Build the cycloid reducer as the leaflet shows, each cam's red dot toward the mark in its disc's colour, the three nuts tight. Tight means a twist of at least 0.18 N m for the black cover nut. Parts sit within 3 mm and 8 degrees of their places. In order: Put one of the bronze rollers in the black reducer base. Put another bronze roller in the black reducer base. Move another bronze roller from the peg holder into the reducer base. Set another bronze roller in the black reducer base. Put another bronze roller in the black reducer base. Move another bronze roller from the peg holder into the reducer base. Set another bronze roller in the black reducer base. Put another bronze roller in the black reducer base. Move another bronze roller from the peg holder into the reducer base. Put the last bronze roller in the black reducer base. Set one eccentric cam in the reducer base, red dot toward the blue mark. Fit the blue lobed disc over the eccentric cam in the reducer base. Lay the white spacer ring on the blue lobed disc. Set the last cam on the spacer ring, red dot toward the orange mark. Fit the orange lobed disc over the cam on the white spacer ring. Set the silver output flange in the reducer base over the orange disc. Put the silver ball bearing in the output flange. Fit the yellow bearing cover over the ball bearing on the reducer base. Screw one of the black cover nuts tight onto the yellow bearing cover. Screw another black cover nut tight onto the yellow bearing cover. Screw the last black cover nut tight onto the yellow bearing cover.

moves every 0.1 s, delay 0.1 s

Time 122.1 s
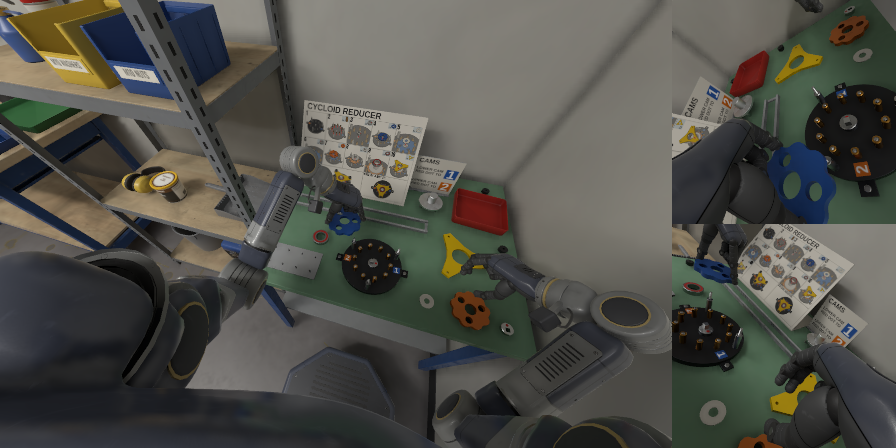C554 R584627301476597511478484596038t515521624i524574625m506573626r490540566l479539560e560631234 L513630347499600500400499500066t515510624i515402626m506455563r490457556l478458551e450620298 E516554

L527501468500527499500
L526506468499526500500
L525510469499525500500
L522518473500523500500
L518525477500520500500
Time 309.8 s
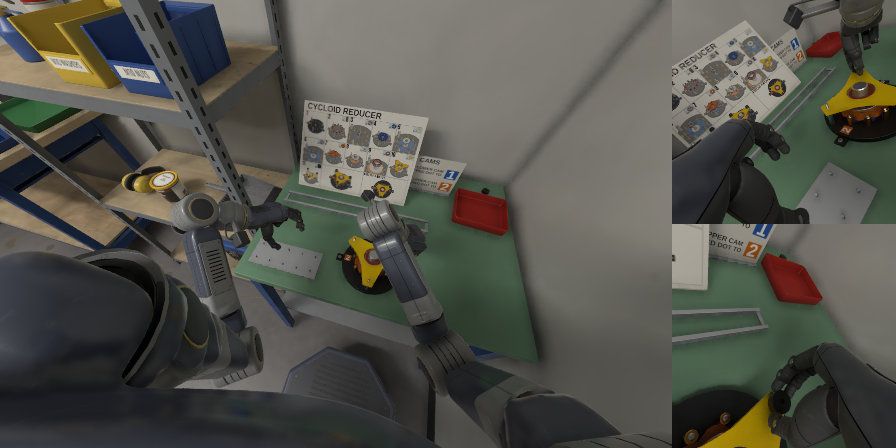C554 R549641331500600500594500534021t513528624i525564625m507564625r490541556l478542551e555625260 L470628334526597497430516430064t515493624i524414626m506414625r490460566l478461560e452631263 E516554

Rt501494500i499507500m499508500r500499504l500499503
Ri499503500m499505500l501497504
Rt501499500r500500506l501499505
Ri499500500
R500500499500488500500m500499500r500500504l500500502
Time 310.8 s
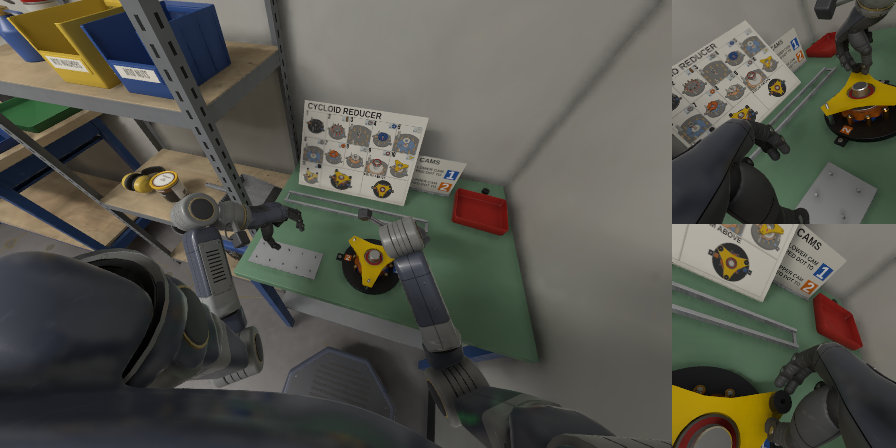C554 R549641332500600499551501586034t515522624i523571625m507571625r490540566l479539559e560630245 L470628334526597497430516430064t515493624i524414626m506414625r490460566l478461560e452631264 E516554

Rt500504500i500496500m500495500
Rt500503500i500496500m500495500
Rt500503500i500496500m500495500
Rt500503500i500496500m500495500
Rt500504500i500496500m500499500
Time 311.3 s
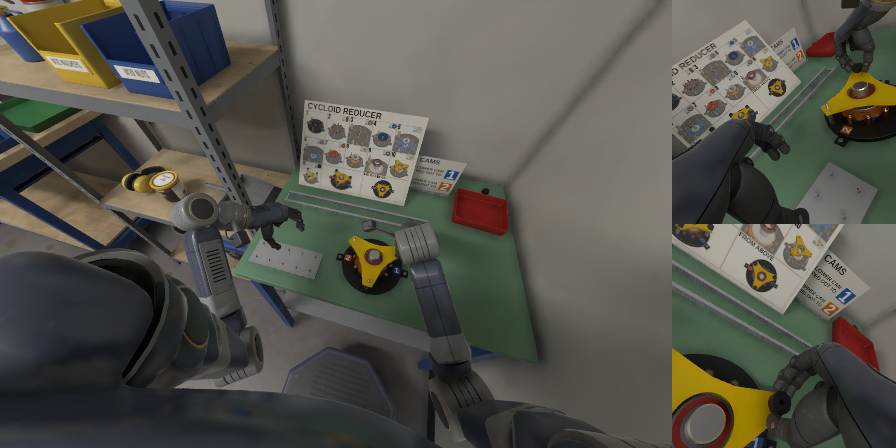C554 R549641332500600500544500590022t515527624i523565625m507563626r490540566l478539559e560630244 L470628334526597497430516430064t515493624i524414626m506414625r490460566l478461560e452631263 E516554

Rt501505499i500498499m500496498
Rt502519494i499491497m499490495r500500497l501500498
Rt503526491i498488496m499486494
R500500499500511500500t502524491i498488496r500500497l501500497
R500500499500531500500t503525491i498487496r500500497
R500500499500545500500m499487494r500500497l501500498
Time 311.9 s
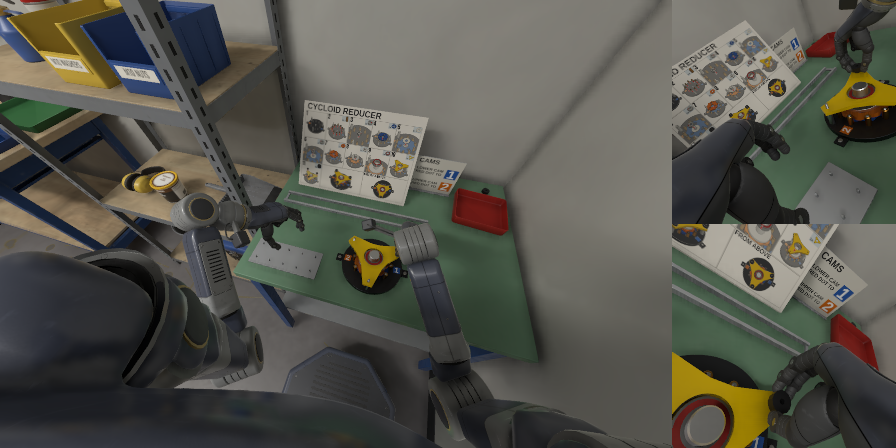C554 R549641332499600500555500583016t513530624i524562625m506561625r490540563l479539557e559629248 L470628334526597497430516430064t515493624i524414626m506414625r490460566l478461560e452631264 E516554

R500500499500550500500t506524491m499486494r500500497l500500498e491487539
R500499498500540500500t508526490m499485493r500500497l500500498
R501499498500519500500t510530488i497487495m499483492l500500498
Rt511533486i497485494m499481491r500501497l500501498
Rt512534484i497484493m499480490l500501498
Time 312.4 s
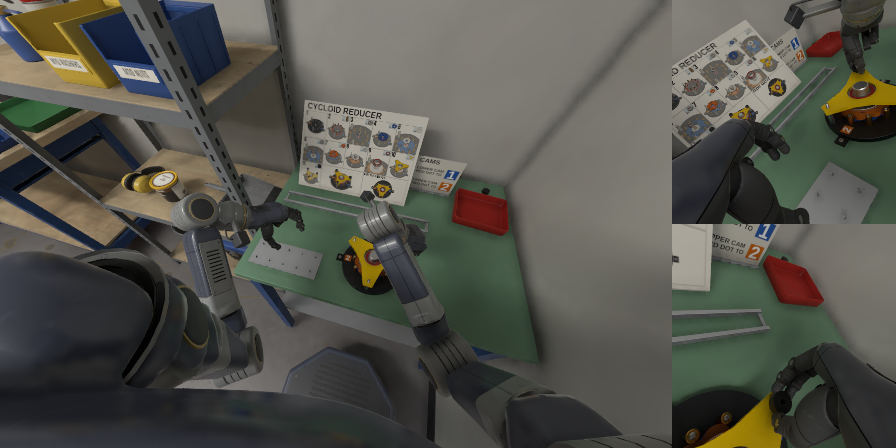C554 R549641331500600501594500535016t510531623i524561625m506562625r491540559l479539554e556625259 L470628334526597497430516430064t515493624i524414626m506414625r490460566l478461560e452631263 E516554

hold
Rt506518494i498492497m499490496
Rt499500500i499500500m499500500r500499501l500499501
R500499498500501500500t500498500i500501500m500501500
Rt500498500i500503500m500503500r500500501
Rt500497500i500503500m500503500
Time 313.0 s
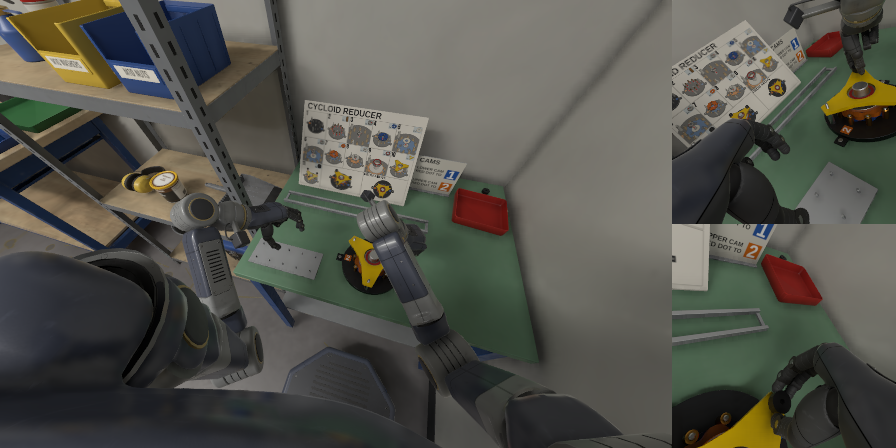C554 R549641331500600500594500534020t510528624i524564625m506564626r491540558l478539553e556625260 L470628334526597497430516430064t515493624i524414626m506414625r490460566l478461560e452631263 E516554

Rt501493500i500507500m500508499r500500502l500500502
Rt503494500i500507500r500500504l500500503
Rt503496501m500504500r500499504l501499503
Rt503499500l501499503
Rt502500500r499500502l500500502
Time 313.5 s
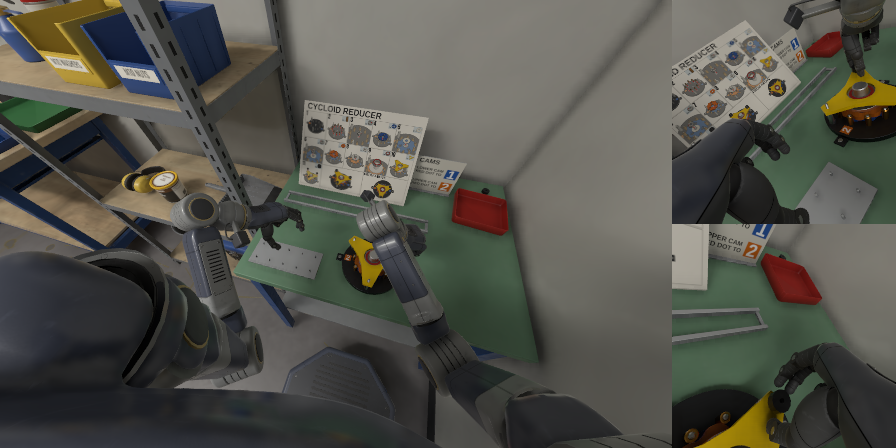C554 R549641331500600500594500534035t513522624i524571625m506572625r491539562l479538556e556625260 L470628334526597497430516430064t515493624i524414626m506414625r490460566l478461560e452631263 E516554

R501500500500488500500i499500500r499500502l500500502
R501500500500468500500
R501500498500454500500r500500502l500500501
R500500497500450500500t500500501l500501501
R500499498501461500500t500504501i500496501m500495500r500501502
